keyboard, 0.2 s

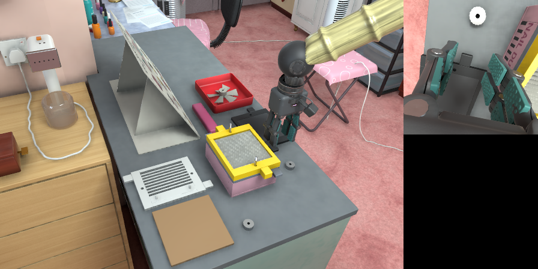R 229 631 736, -1 100 -1, -92 -1 -40, 47. Base. Camera 705, 1 65 76, 100 -2 0

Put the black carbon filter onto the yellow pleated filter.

> f2 w2
